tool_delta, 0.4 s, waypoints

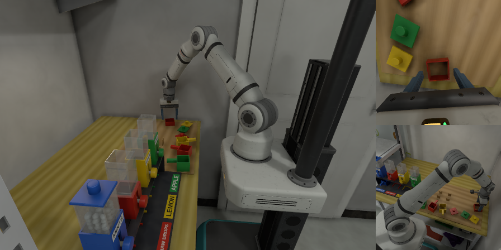R -104 494 1132, 1 100 0, -99 1 -16, 76. Base. Camera 549, 1 43 90, 100 -2 0

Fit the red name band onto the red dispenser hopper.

R500500522500500500493
